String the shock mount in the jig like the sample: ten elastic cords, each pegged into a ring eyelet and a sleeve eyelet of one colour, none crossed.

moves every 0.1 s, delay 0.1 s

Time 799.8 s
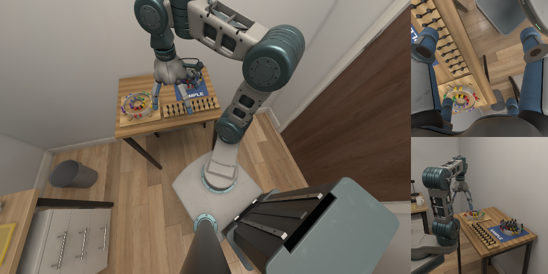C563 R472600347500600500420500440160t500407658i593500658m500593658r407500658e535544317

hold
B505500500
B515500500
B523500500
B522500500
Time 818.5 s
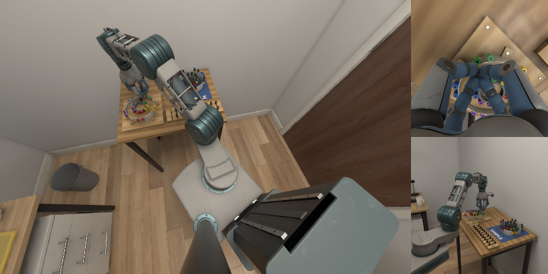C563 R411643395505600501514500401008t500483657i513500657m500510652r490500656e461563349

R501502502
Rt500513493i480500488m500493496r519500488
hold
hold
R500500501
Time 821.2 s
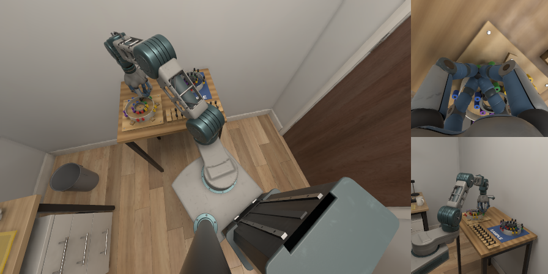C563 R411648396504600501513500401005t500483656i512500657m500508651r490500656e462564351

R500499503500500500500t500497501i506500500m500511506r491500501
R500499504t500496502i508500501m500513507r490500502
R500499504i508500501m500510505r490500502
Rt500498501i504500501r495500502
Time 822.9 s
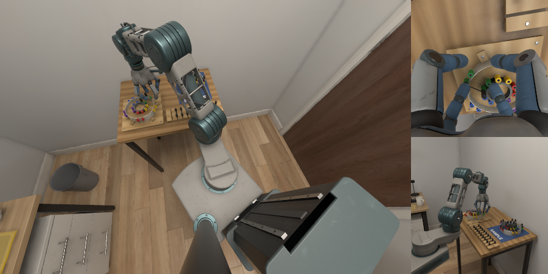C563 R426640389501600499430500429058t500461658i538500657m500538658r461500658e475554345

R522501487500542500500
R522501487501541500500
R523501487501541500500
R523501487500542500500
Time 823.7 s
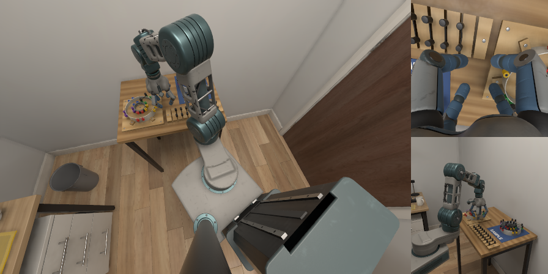C563 R446642378501600502414500551058t500461658i538500657m500538658r461500658e491545330

R522503487500542499500
R521507488500541499500
R519511489500539499500
R515516491500530499500
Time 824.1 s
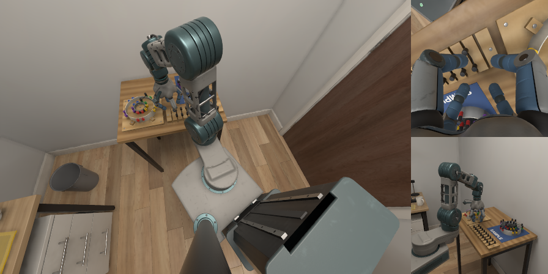C563 R455645372502600501459500591058t500461658i538500657m500538658r461500658e494544324

R511519493500520499500
R506513496500510499500
hold
hold
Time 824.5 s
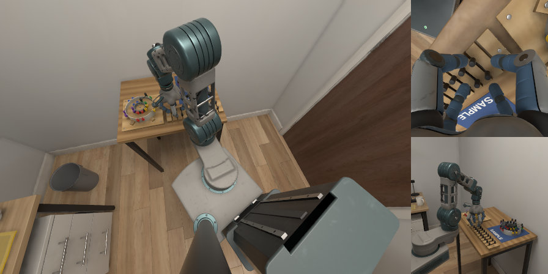C563 R458650370504600501477500597058t500461658i538500657m500538658r461500658e493544324

R499504501
R498509501
R499511500
R500510500
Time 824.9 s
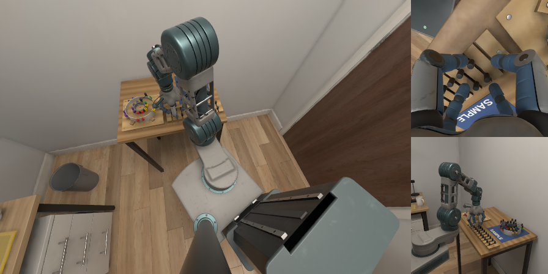C563 R458653371504600501477500597058t500461658i538500657m500538658r461500658e492544326

R501506500
R500502500
hold
Rt500506500i495500500m500495500r506500500
hold
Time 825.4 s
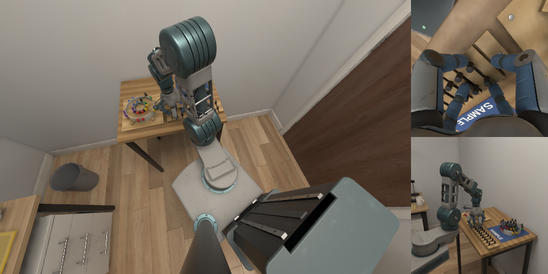C563 R458655371504600501477500597058t500461658i538500657m500538658r461500658e491544327

Rt500506500i495500500m500495500r506500500
Rt500506500i495500500m500495500r506500500
Rt500506500i495500500m500495500r506500500
Rt500506500i495500500m500495500r506500500
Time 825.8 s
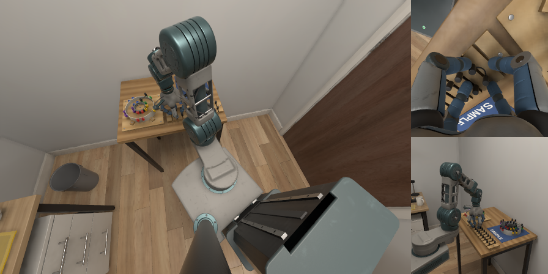C563 R458655371504600501477500597041t500471658i531500657m500531658r470500658e491544327

Rt500506500i495500500m500495500r506500500
Rt500506500i495500500m500495500r506500500
Rt500506500i495500500m500494500r506500500
Rt500506500i495500500m500494500r506500500
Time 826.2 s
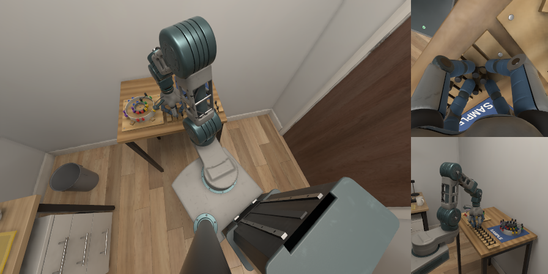C563 R458655371504600501477500597028t500478658i525500657m500525658r477500658e491544327

Rt500506500i495500500m500494500r506500500
Rt500506500i495500500m500494500r506500500
Rt500501499i495500500m500499499r506500499
Ri495500500r501500499
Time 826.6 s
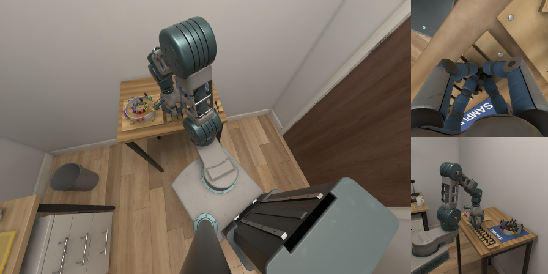C563 R458655371504600501477500597021t500482659i519500658m500522659r483500658e491544327

Ri495500500m500499499
Ri495500500
Ri495500500
Ri495500500
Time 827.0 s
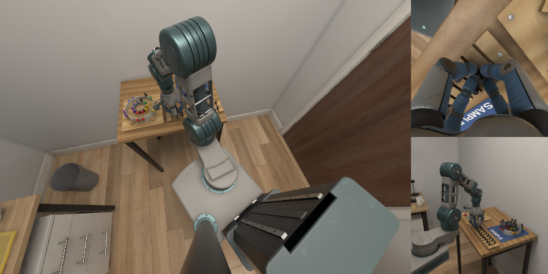C563 R458655371504600501477500597022t500481658i514500658m500522658r482500658e491544327

Ri495500500
Ri495500500
Ri494500500
Rt500504499i495500497m500494498r505500498
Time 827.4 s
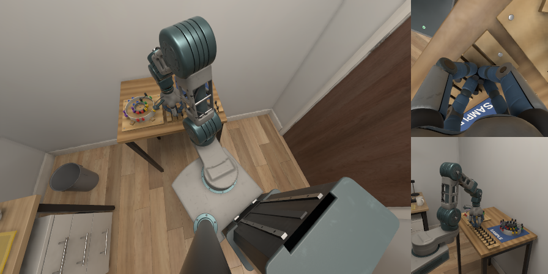C563 R458655371504600501477500597022t500481658i510500658m500522658r482500658e491544327

Rt500508496i489500493m500487494r512500494
Rt500509496i488500492m500486494r514500494
Rr513500494
Rr513500494
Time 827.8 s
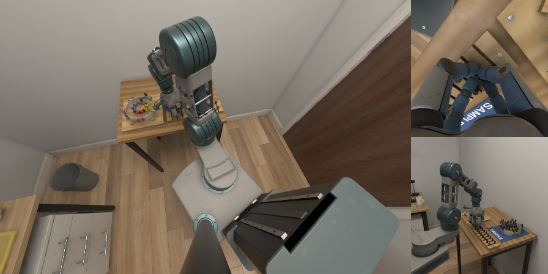C563 R458655371504600501477500597018t500483657i508500657m500520657r483500657e491544327

Ri488500493m500487494
Rt500509496r514500493
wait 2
Rt500505498i494500497m500493497r507500497
Rt500499500i499500500m500499500r499500500
Rt500498500i502500500m500502500r498500500
Rt500496500i504500500m500504500r496500500
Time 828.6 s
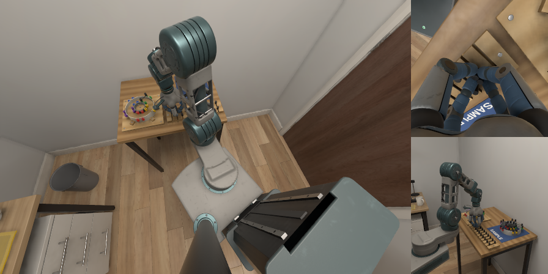C563 R458655371504600501477500597020t500482658i509500658m500520658r481500658e491544327

Rt500490499i517500499m500511499r490500499
Rt500489500i520500500m500511500
Rt500494500i515500500m500505500r494500500
Ri507500500m500499500
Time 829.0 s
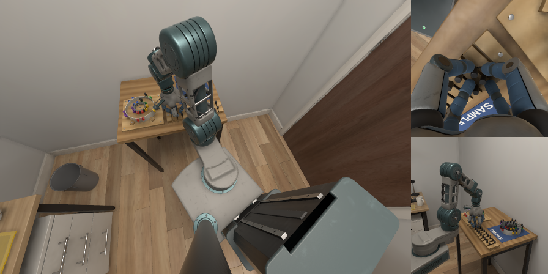C563 R458655371504600501477500597040t500471657i525500657m500530657r473500657e491544327

Rm500498500
R501500500
Rt500504500i495500500m500495500r505500500
hold
